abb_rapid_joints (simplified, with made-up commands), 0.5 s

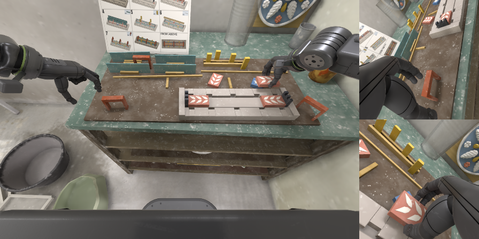R joints 117 68 -123 109 68 -53 51, 547 -322 813, 1 -1 -100, 100 -2 1, 40, tips 13 12 104, 20 64 105, 5 64 105, -8 33 49, -18 33 45. L joints 136 84 -123 128 103 -60 -2, 412 259 880, 0 0 -100, -71 71 0, 56, tips 13 -5 105, 20 -73 105, 5 -73 105, -8 -34 56, -18 -33 50. Torso joints 525. Base. Head 0 56. Camera 124 0 1183, 56 0 -83, 0 -100 0
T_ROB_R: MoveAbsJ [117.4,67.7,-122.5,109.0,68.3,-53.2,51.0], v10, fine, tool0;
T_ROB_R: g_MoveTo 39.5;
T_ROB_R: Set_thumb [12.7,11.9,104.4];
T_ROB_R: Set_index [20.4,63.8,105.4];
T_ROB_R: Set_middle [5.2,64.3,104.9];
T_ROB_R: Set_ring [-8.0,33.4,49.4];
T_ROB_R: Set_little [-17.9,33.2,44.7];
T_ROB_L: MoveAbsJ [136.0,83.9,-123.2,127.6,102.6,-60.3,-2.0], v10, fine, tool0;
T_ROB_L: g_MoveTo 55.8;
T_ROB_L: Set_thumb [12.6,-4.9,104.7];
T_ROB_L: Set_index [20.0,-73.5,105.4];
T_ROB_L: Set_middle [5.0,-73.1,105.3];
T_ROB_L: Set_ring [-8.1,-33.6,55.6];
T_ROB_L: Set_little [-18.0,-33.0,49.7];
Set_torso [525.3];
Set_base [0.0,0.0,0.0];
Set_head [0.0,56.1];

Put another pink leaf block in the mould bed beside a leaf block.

T_ROB_R: MoveAbsJ [116.6,56.0,-118.4,125.4,61.5,-64.5,77.8], v300, fine, tool0;
T_ROB_R: g_MoveTo 25.0;
T_ROB_R: Set_thumb [14.0,24.1,103.2];
T_ROB_R: Set_index [19.4,57.2,104.5];
T_ROB_R: Set_middle [5.0,57.7,103.2];
T_ROB_R: Set_ring [-8.5,34.9,47.3];
T_ROB_R: Set_little [-17.8,34.2,43.8];
T_ROB_L: Set_thumb [12.7,-4.8,104.7];
T_ROB_L: Set_index [20.0,-73.6,105.5];
T_ROB_L: Set_middle [4.9,-73.3,105.3];
T_ROB_L: Set_ring [-8.2,-33.6,55.8];
T_ROB_L: Set_little [-17.3,-33.2,49.0];
